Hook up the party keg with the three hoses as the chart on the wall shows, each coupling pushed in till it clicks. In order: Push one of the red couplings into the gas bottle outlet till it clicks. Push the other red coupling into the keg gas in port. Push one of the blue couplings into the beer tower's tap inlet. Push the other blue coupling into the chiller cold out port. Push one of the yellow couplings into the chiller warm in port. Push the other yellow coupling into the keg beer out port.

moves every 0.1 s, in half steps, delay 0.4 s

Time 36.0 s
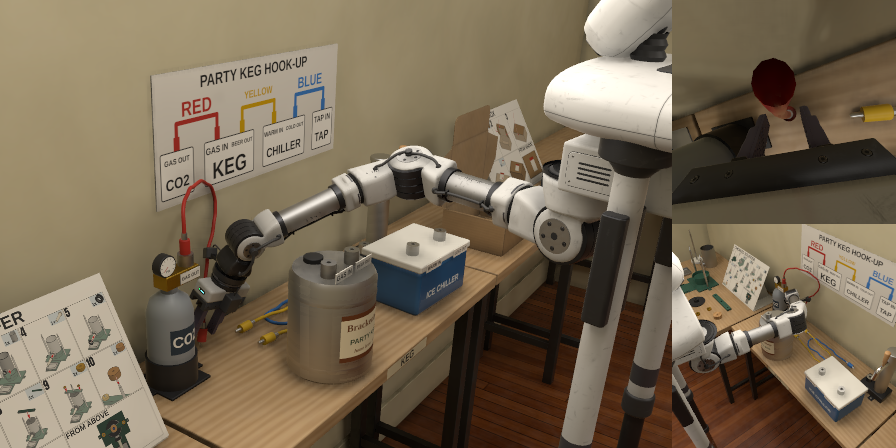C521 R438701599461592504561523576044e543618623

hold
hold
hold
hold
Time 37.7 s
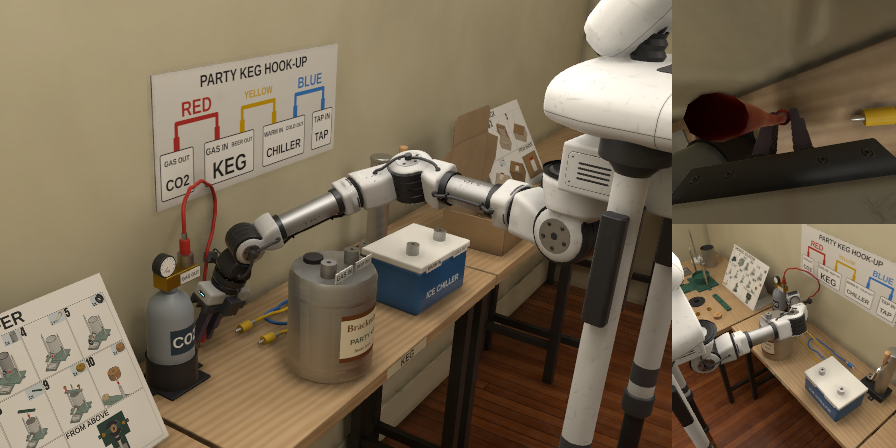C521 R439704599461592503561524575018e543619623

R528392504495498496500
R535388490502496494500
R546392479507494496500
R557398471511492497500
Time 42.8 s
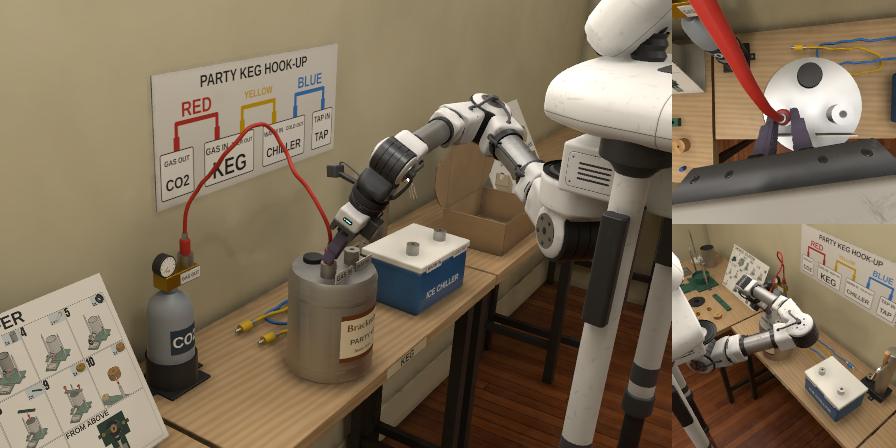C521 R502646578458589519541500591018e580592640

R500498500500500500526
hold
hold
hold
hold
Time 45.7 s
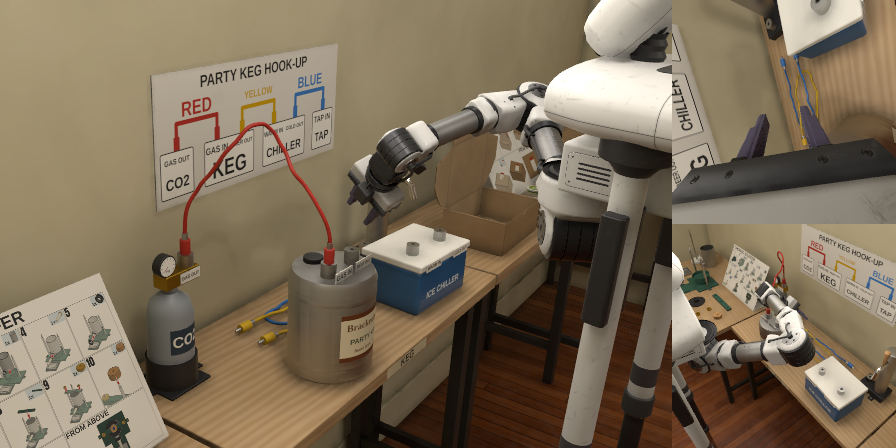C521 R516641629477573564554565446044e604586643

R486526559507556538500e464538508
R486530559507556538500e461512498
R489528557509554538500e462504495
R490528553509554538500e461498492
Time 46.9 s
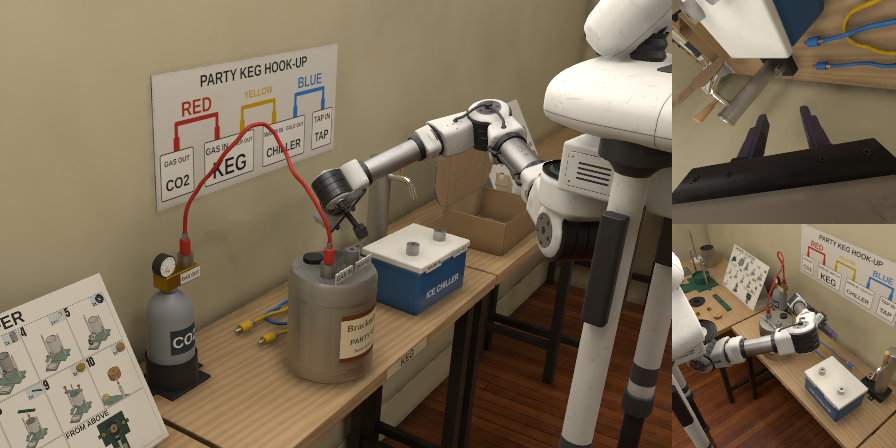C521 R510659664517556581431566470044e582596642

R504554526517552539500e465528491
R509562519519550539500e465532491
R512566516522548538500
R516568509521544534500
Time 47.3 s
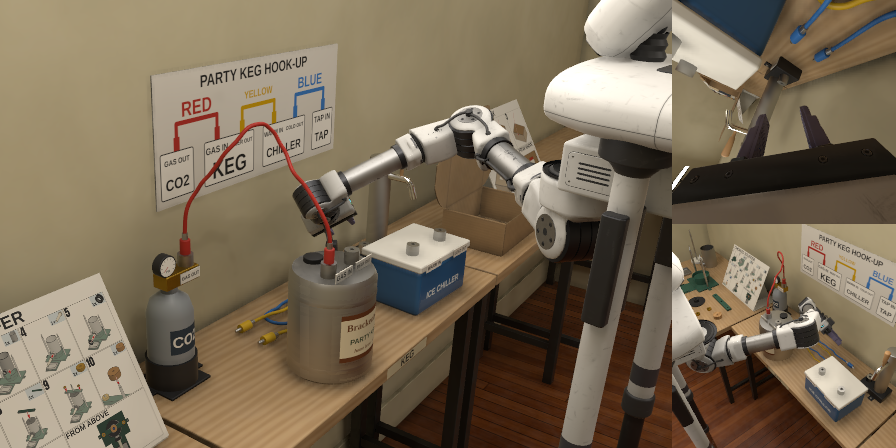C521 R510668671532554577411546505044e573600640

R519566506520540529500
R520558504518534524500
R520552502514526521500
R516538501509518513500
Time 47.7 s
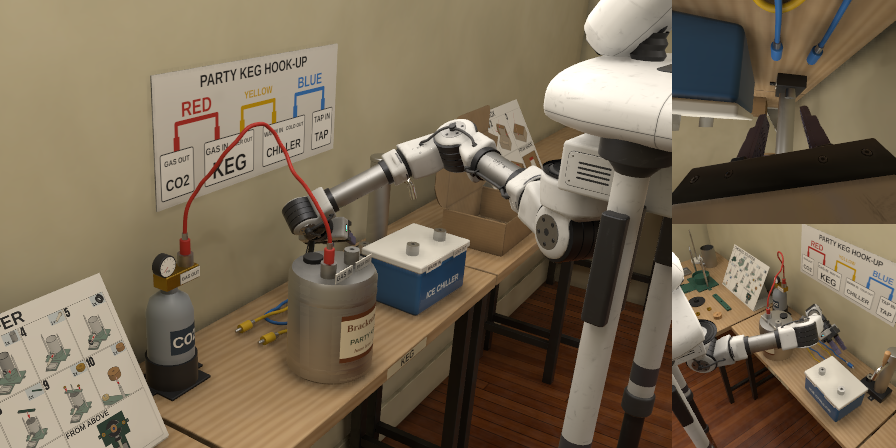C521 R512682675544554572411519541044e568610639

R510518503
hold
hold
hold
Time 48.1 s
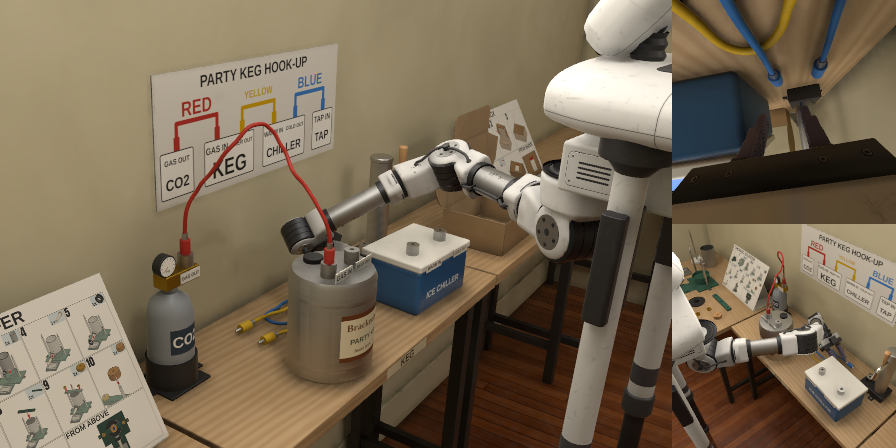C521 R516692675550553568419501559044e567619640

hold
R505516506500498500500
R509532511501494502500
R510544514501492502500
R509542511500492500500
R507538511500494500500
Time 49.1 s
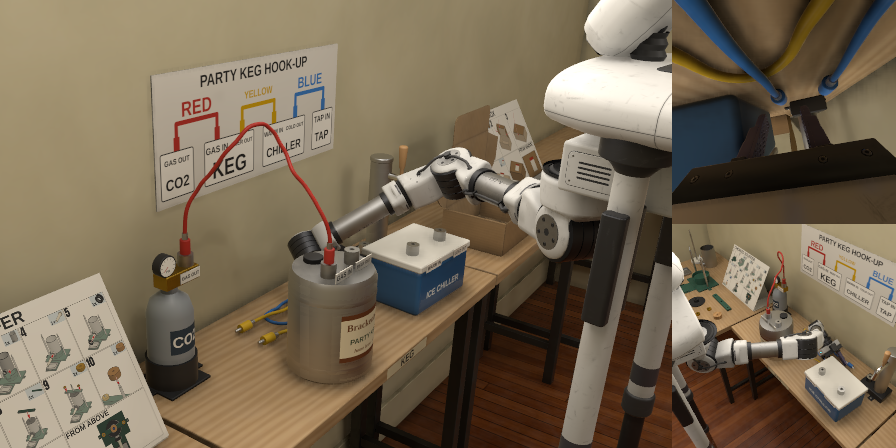C521 R519701678547553571417500555044e569623640

hold
hold
hold
hold
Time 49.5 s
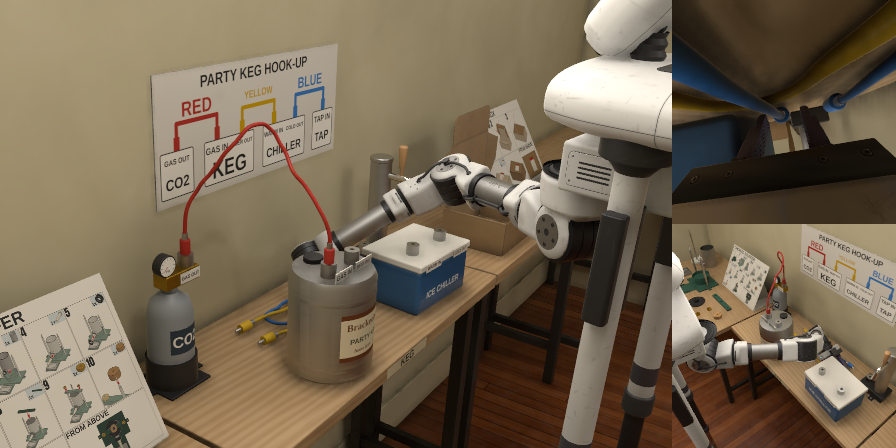C521 R519706679546553571416500554044e569626640

hold
hold
R500500500500500500460
R500500500500500500460
R500500500500500500460
hold
R500500500500500500464
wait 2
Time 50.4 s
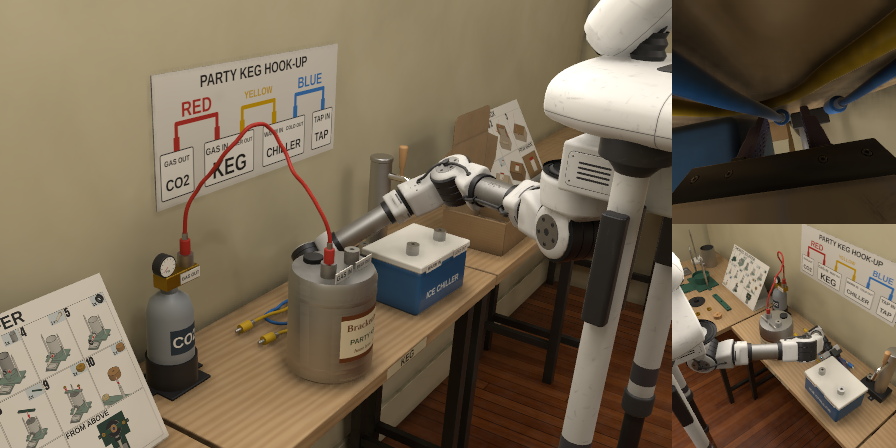C521 R519706680546553571416500554043e569626640

hold
R495484496499498496500
R487454494495494488500
R476422497491488481500
R465398504488480478500
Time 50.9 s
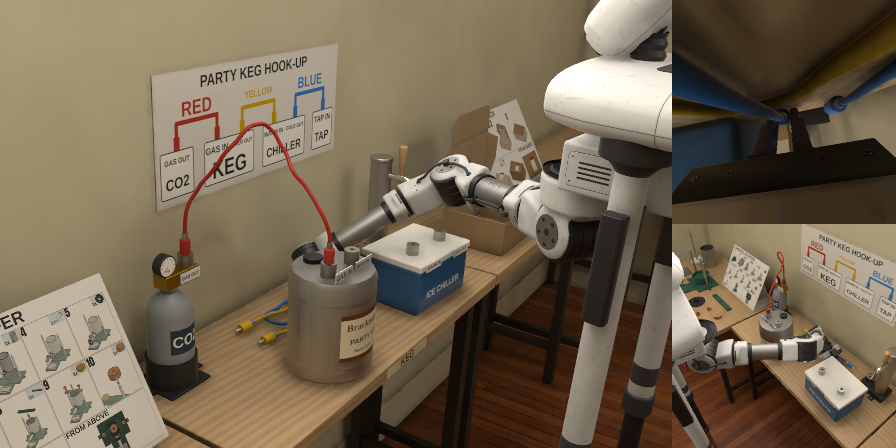C521 R519706680546553571416500554018e569626640

R462384507485472474500
R468376503482466471500
R482372497478462470500
R497372491476458470500
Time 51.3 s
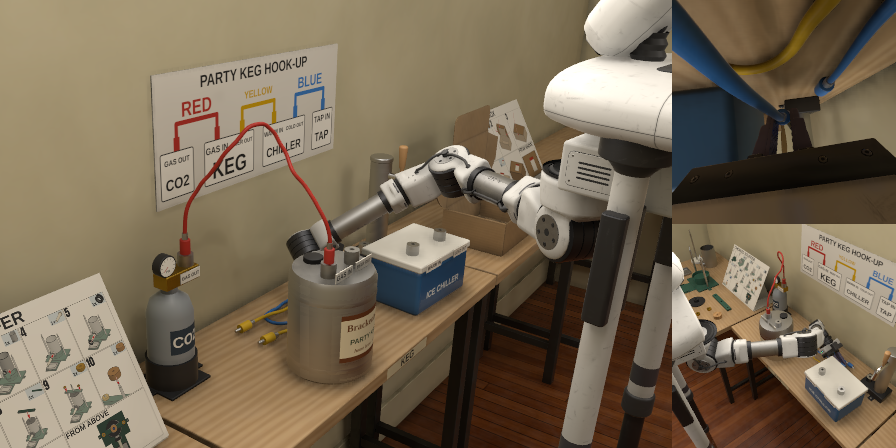C521 R515693679546552572412512547018e567617640

R507372485476454468500
R515376479474452467500
R520378475474452467500e576416492
R525380474475452465500e587452503
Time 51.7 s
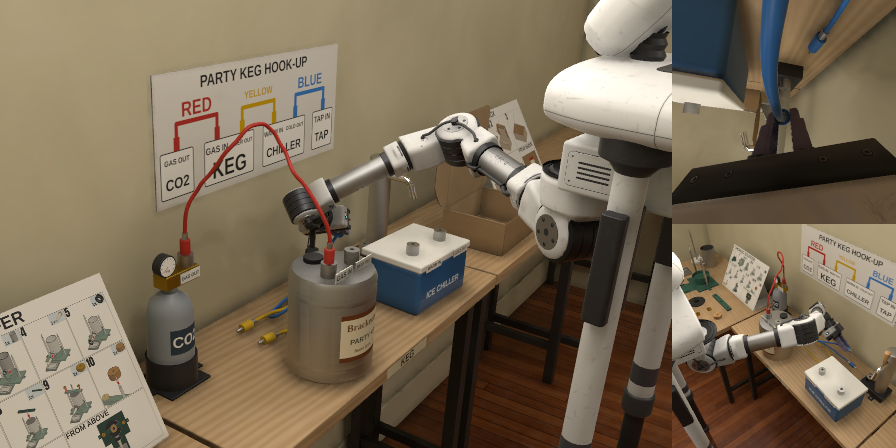C521 R510667679537554576409536519018e572597639

R529386473475452465500e587478510
R532394476476450463500e582480506
R531408480476450463500e572484503
R529424488478450464500e560492502
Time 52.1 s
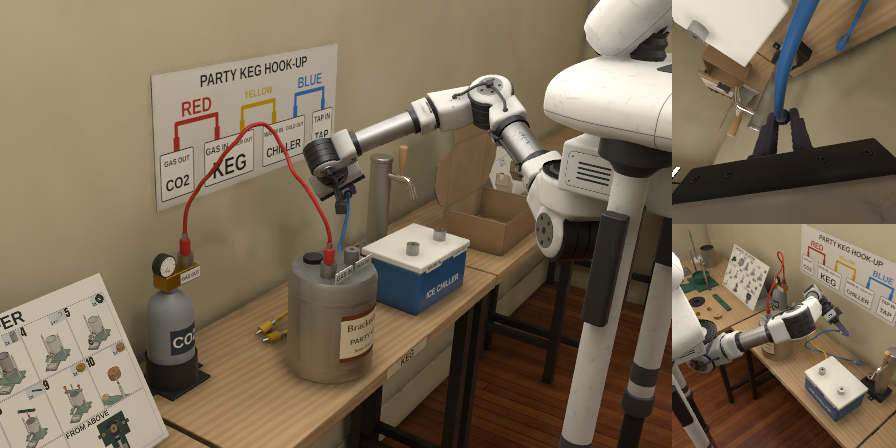C521 R514642674524560576419556481018e587581638

R525456501476452461500e548496500
R519490520477452459500
R512522537477452459500
R505548552476452461500
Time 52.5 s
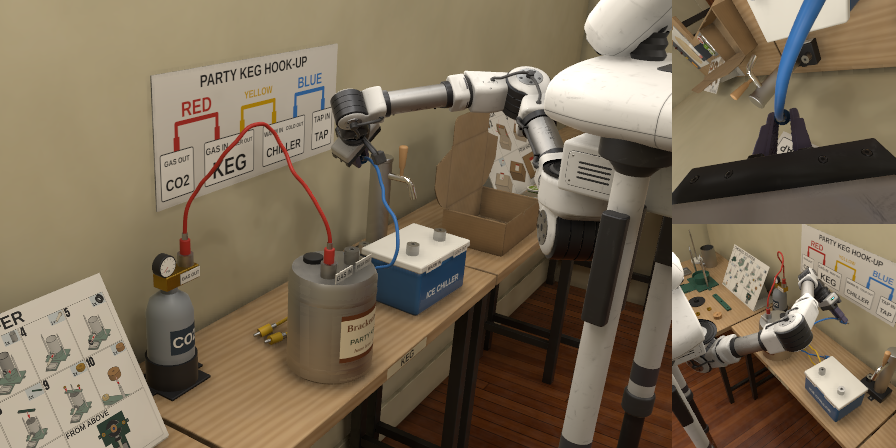C521 R520622670514568572448567447018e602577639

R502568561476452461500
R500582567476452461500
R500590569476452461500
R499596571478452462500
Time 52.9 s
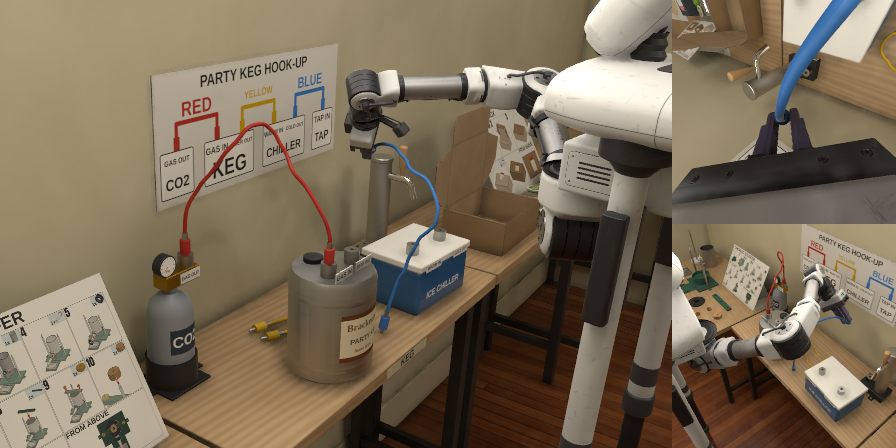C521 R523625676511576564489565425018e608579640

R501602573478452462500
R501608571478450462500
R504610568478452462500
R504608562479454464500
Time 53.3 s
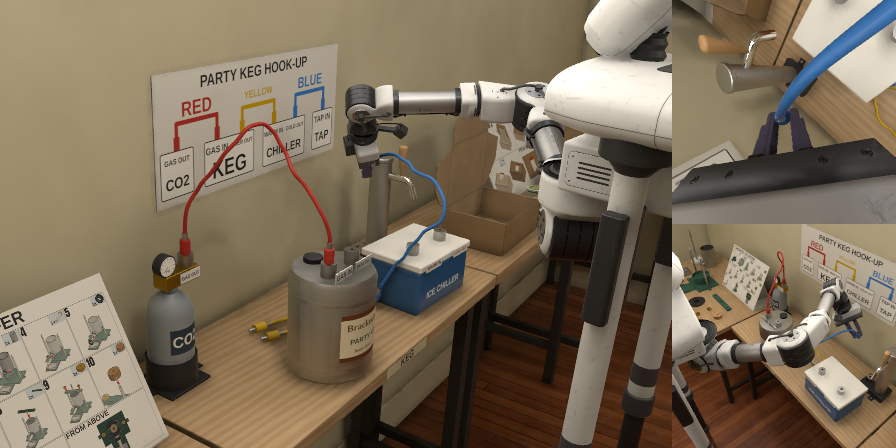C521 R523642690513583555531549419018e605588643

R505602552481460467500
R505594539484466470500
R505580525487474475500
R504566514489480480500
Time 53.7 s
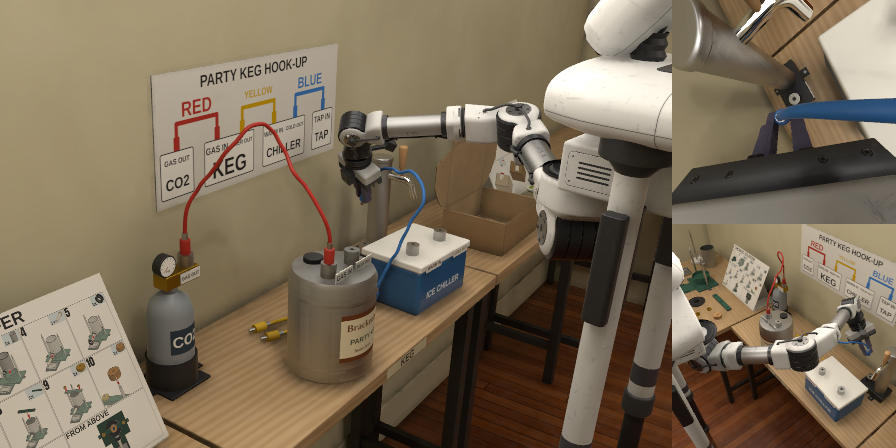C521 R524665704518587547567524429018e598600646

R505544506491488487500
R502520501
R500504500
hold
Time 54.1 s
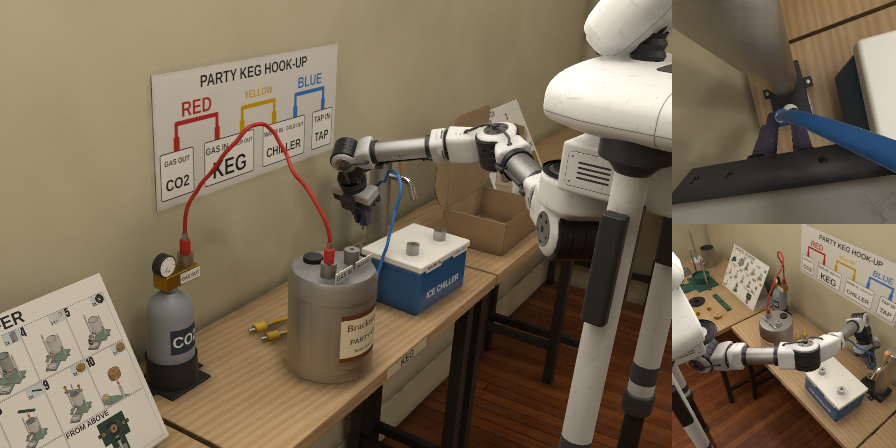C521 R525682710526587542582503443018e590610647

hold
hold
R504508499
R508518500
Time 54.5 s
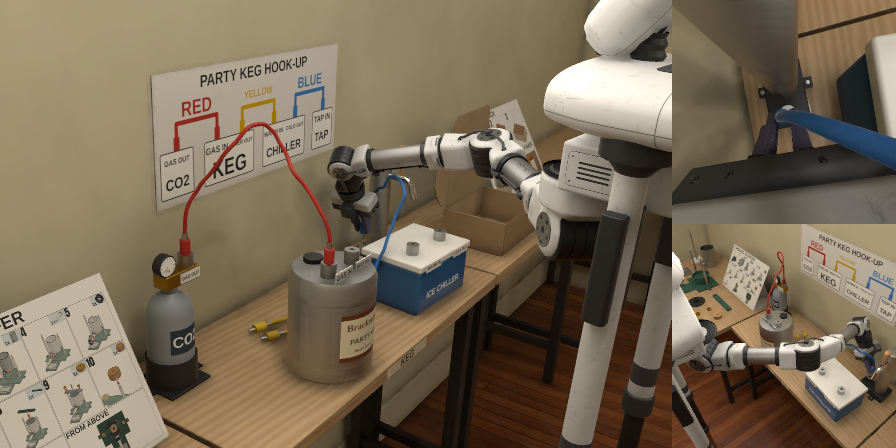C521 R525685711527587541583500444018e588612647

R508524500
R504524501
R500524500
R498526499
R500524500
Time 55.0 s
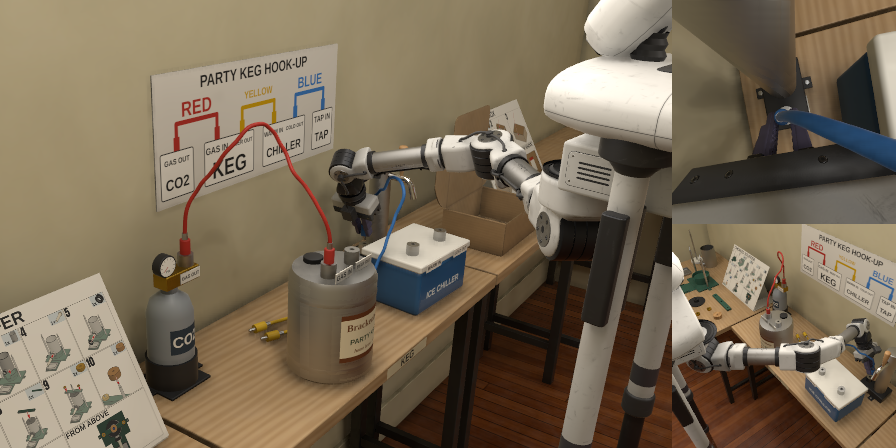C521 R527687711527587541583500444018e589613647

R500526500
hold
hold
R500520500
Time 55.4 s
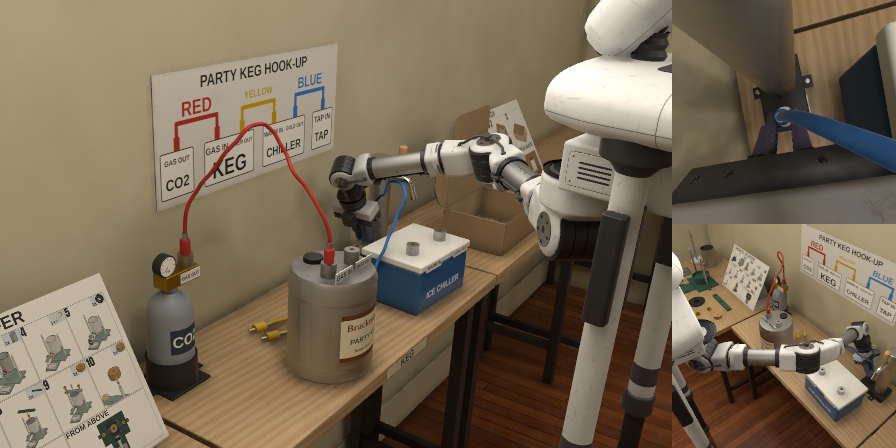C521 R527691711527587542583501444018e588615647

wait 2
R500532500
R500544500
R500548500
R500546500
hold
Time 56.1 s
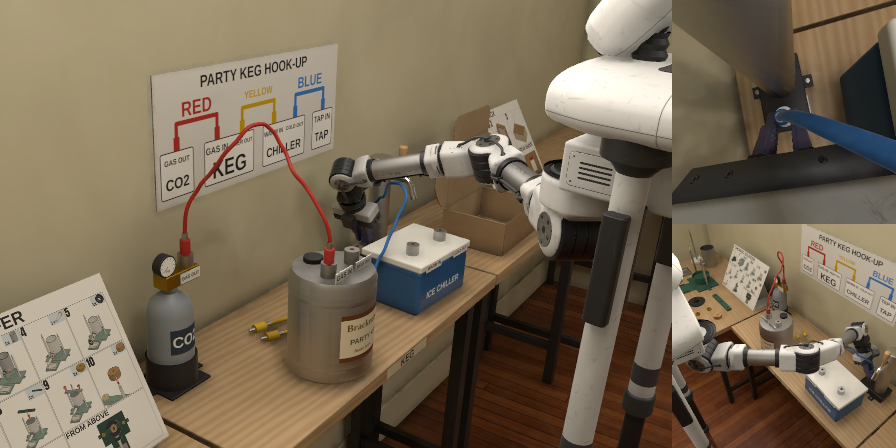C521 R527691711528586542583501444018e588615647

hold
hold
R500544500
R500528500
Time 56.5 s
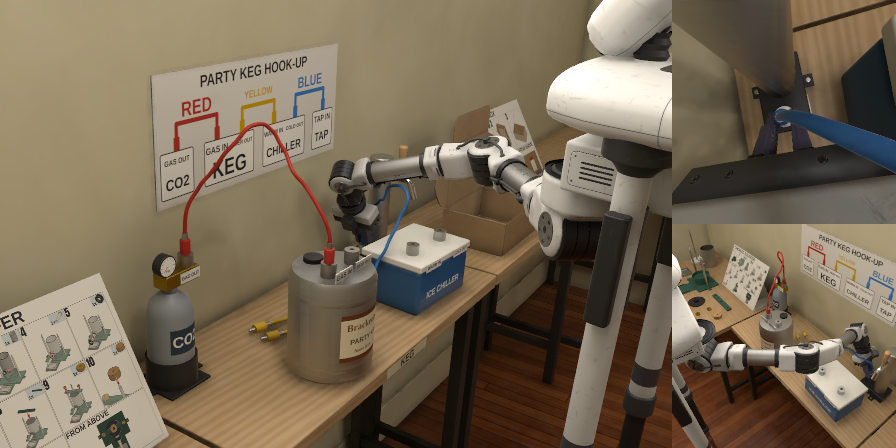C521 R527692711528586543583501444018e587616647

R500512500
R500504500
R500496500
hold
R501494498
hold
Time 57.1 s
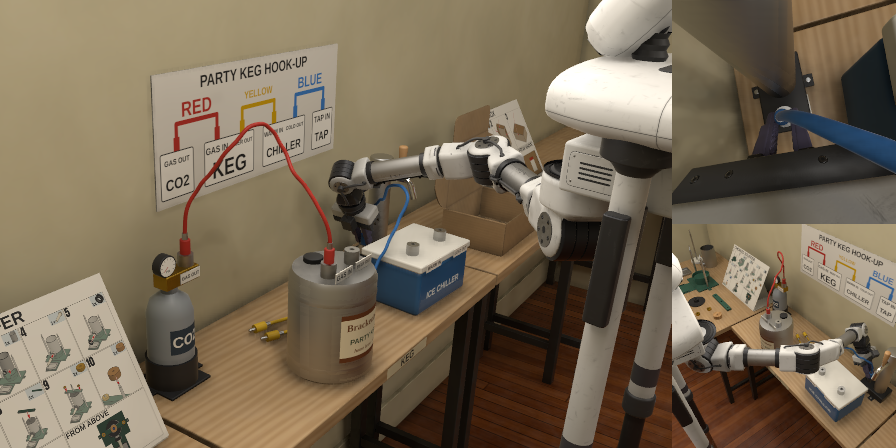C521 R527692711528587542583500444018e588616647

hold
R500498500
hold
hold
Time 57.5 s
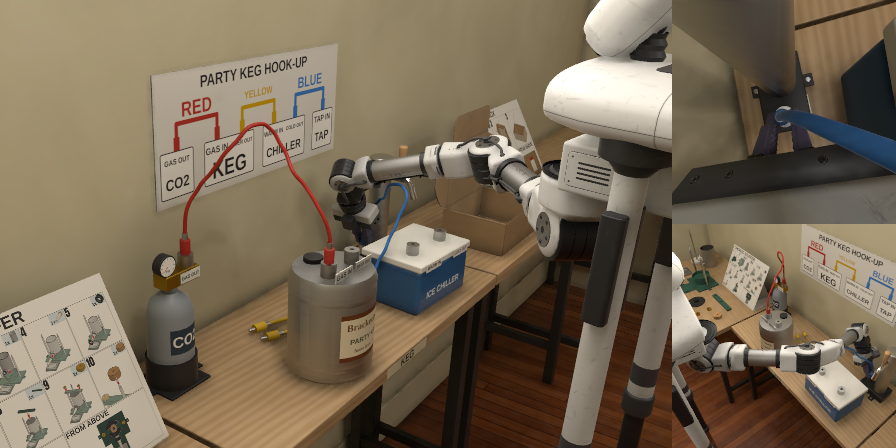C521 R527692711527587541583500444018e589615647

hold
R500500500
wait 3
R500500500500500500526
hold
hold
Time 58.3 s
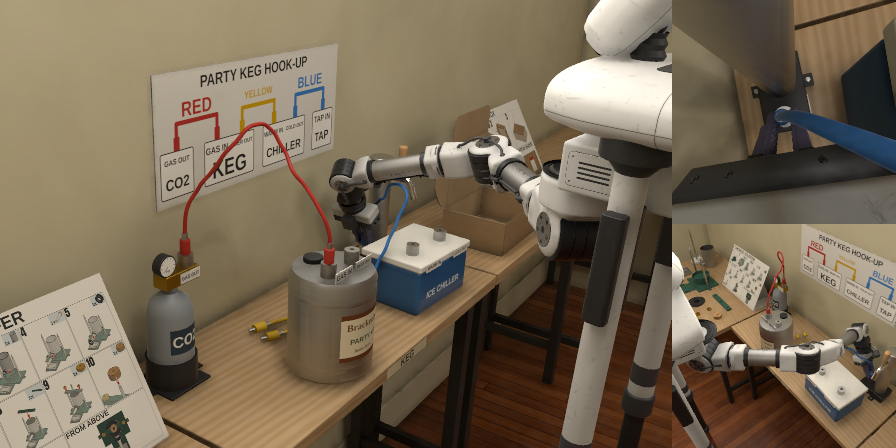C521 R527692711527587541583500444018e588615647

hold
hold
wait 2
R490492484
R475478459501498502500
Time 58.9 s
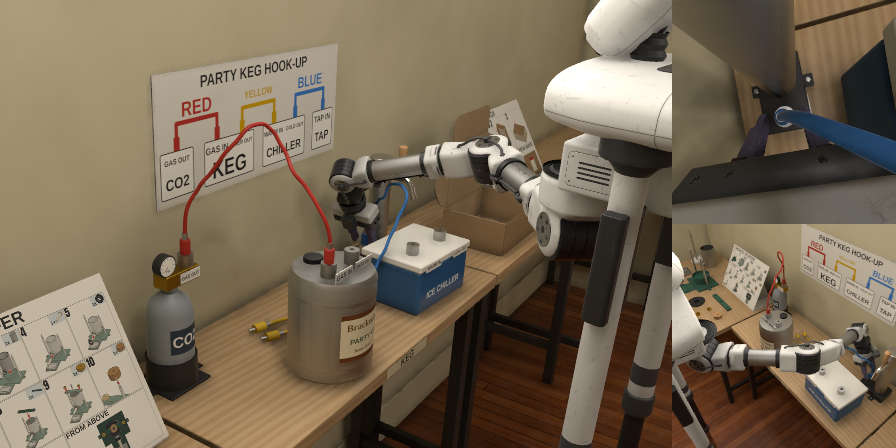C521 R527692711527587541583500444044e588615647

R458466431503496505500
R449460413502496507500
R440458400
R438460395501498504500
R436466395501500502500
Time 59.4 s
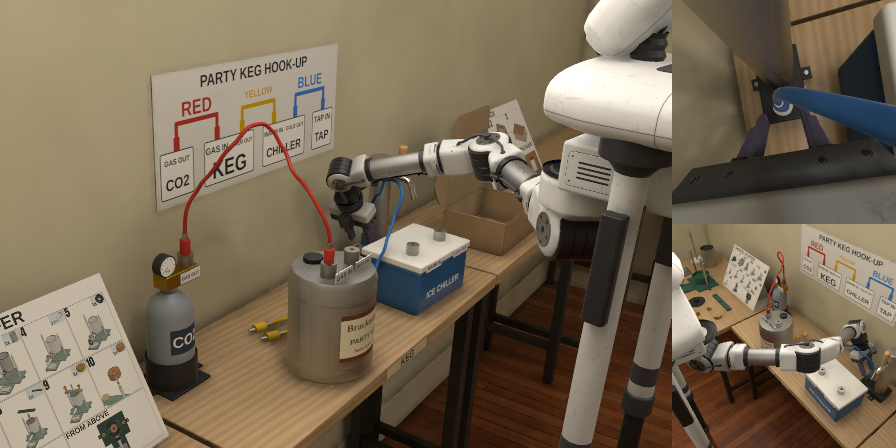C521 R522688703525587542584502445044e589612647

R439476398502504501500
R456494403500510494500
R481514411496516486500
R502526423493518481500
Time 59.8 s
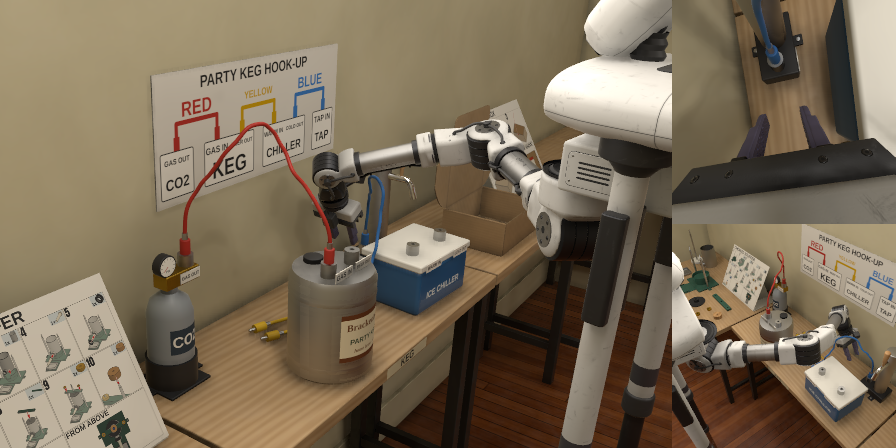C521 R510680683521587544584506447044e584606645

R516526440493518481500
R518518462494512486500
hold
hold
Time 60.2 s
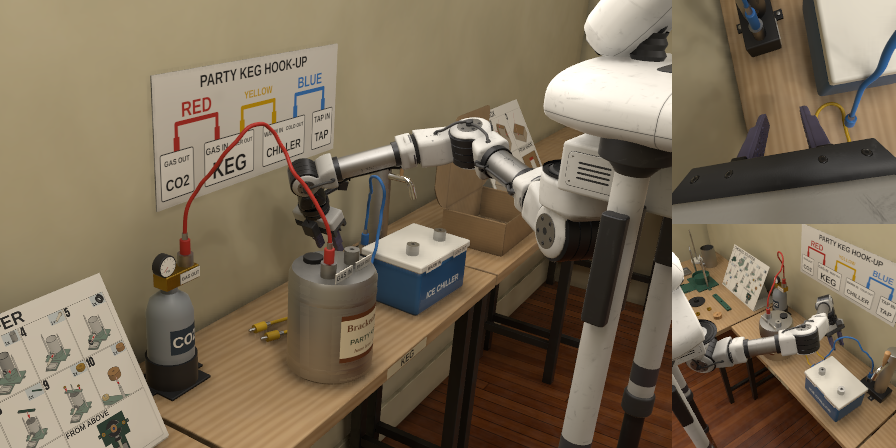C521 R504681664532586540579499439044e573606641

R500500500500502500500
hold
R498500499500500500500
hold
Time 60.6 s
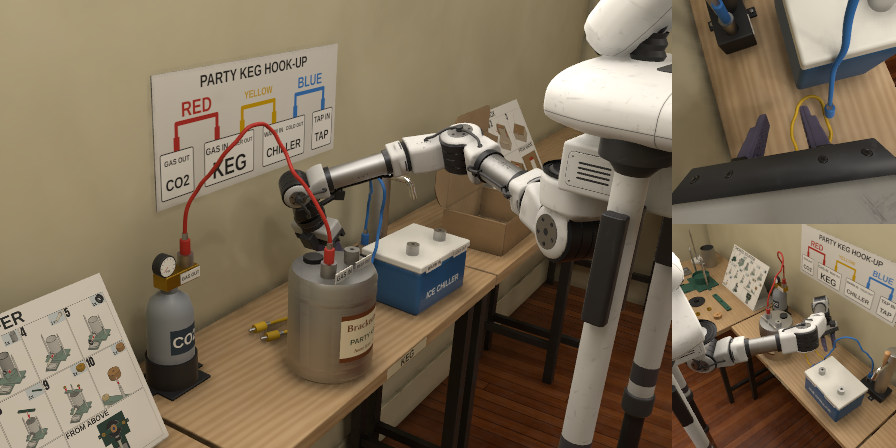C521 R507684659539585536576492435044e571608641

R500500500
hold
R506506481494504500500
R516514448484510499500
R525524424475516499500e511506505
R532528416471518498500e515506507
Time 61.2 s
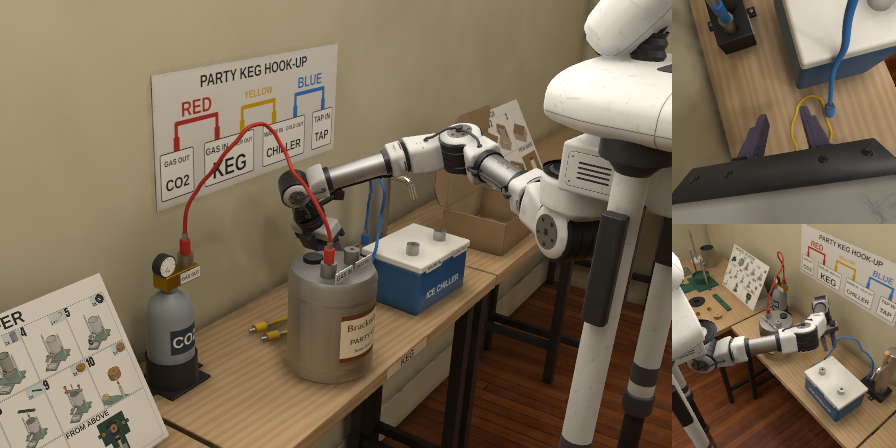C521 R507684659540585535575492435044e571608641

R533530433475518499500
R532534457480514498500
R525528480488508498500
hold
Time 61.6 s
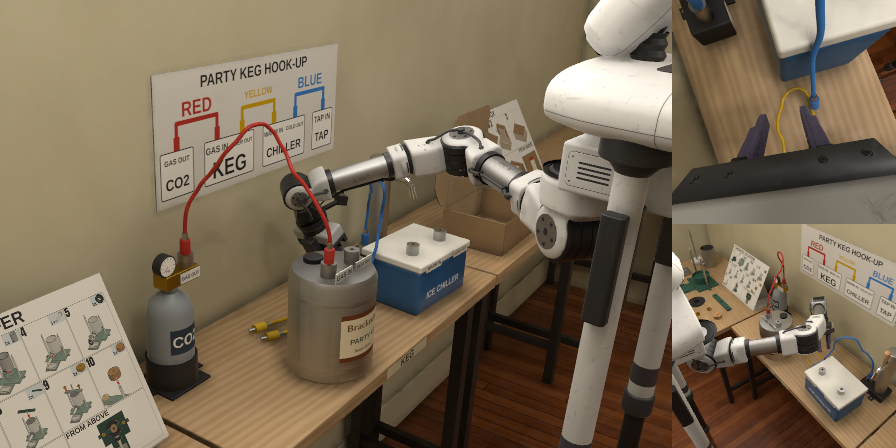C521 R510687648542588522570484431044e573610642

hold
hold
hold
R509514505500496500500
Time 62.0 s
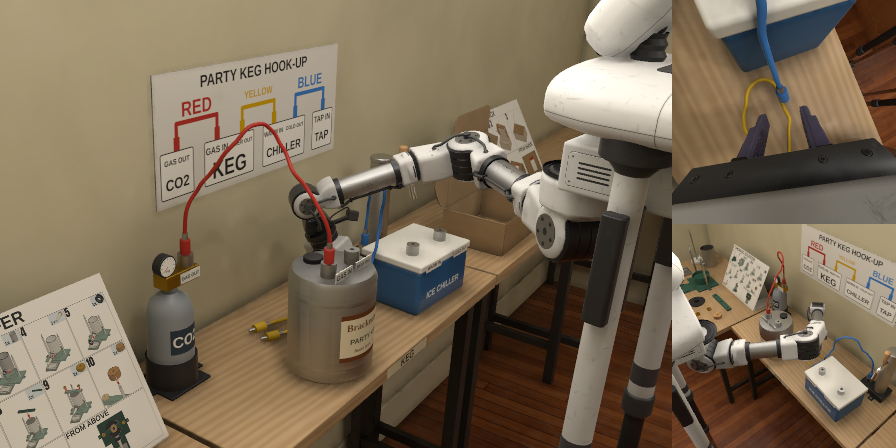C521 R516693641544589508564475428044e576613643

R520528508502494499500
R526536512504490499500
R523534513504490499500
R521530513502492499500
R520526510
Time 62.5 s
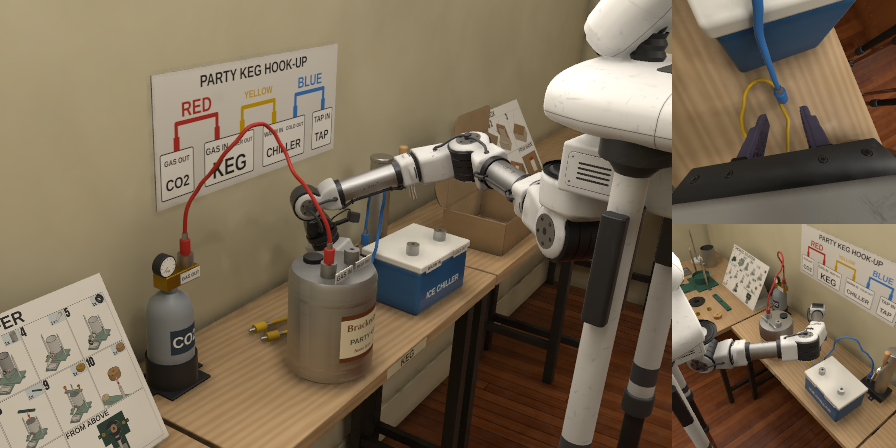C521 R517695641544589509565475429044e577614644

R514520508500498500500
R510514507
R505508504
hold
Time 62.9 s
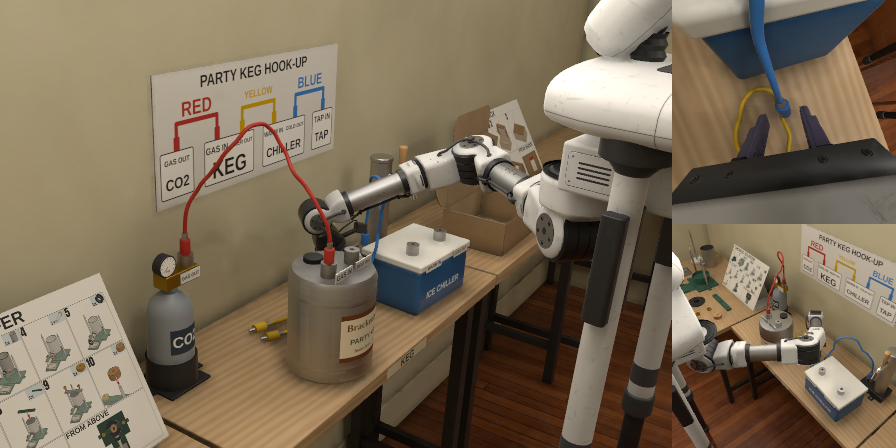C521 R522701643545589513569476432044e580616645

hold
hold
hold
hold
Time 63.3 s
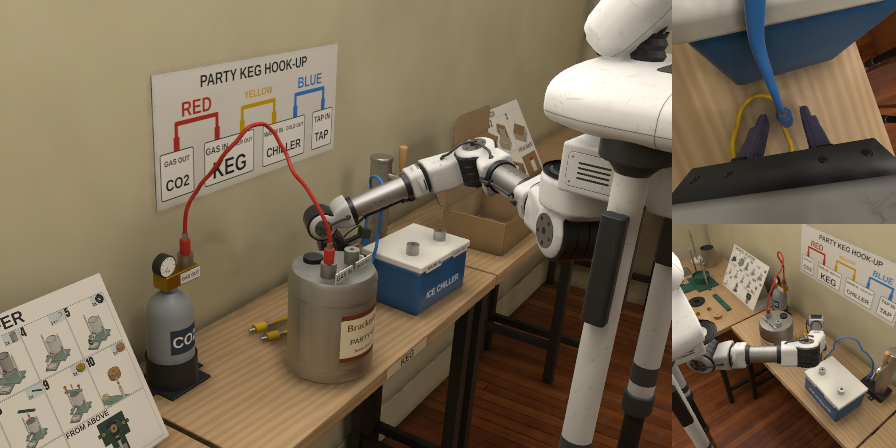C521 R524704645544589514570476432044e581617645

hold
R500500500500500500460
R500500500500500500460
R500500500500500500460
hold
hold
R500500500500500500471
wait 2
R500484500502500499500
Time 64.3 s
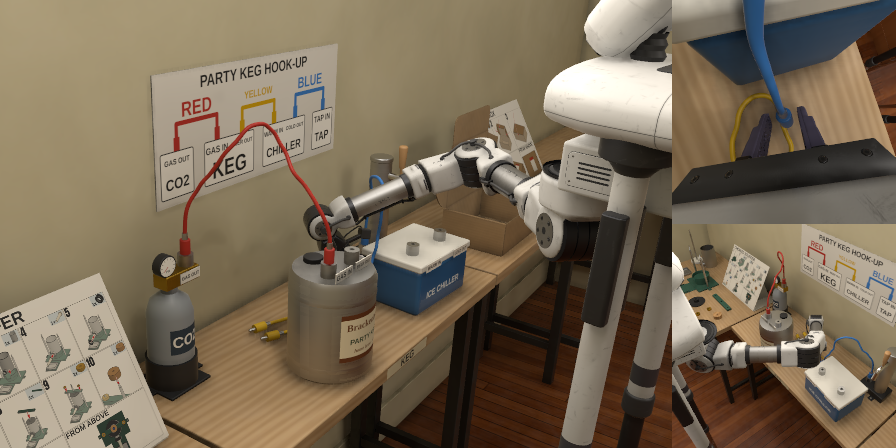C521 R524704645544589514570476432022e581617645

R499454498
R492422491506500500500
R484402483508498500500
R488390486511496499500e494418486
R504388499516496496500e502398480
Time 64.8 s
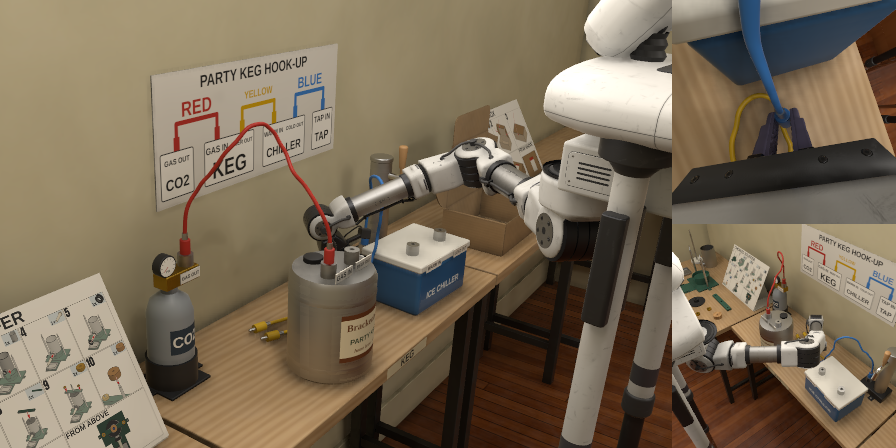C521 R524702645545588514569476432018e581614645

R532394524518494495500
R558410549520492496500e558430495
R578428568520490496500e581450502
R587444577520490496500
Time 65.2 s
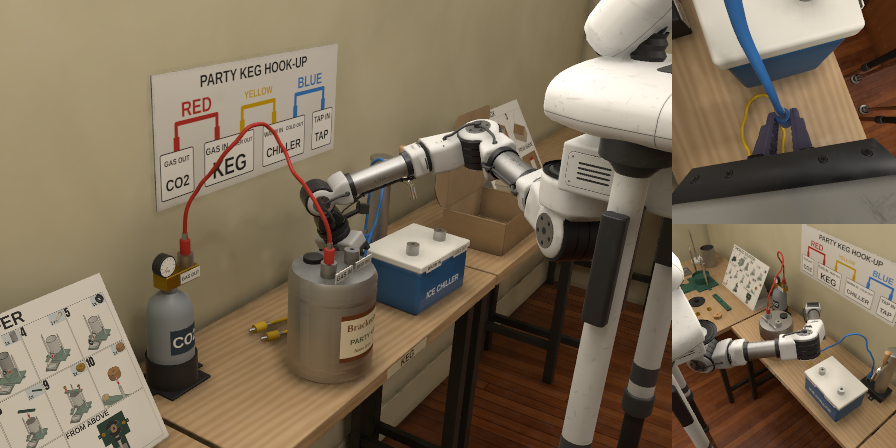C521 R521682642544587521571480432018e581598642

R593456579521490494500
R595468579521490494500
R598480578521490494500e589486496
R596488577521492494500e597518504
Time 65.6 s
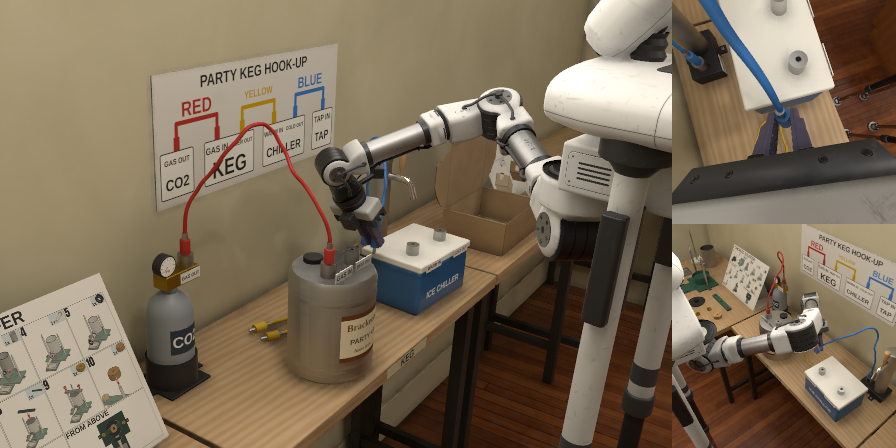C521 R534664653545582535574488434018e595586642

R588494569518492495500e588518500
R576498561516492495500e573508493
R561504548516492496500e560516495
R542516534513492498500e546528501
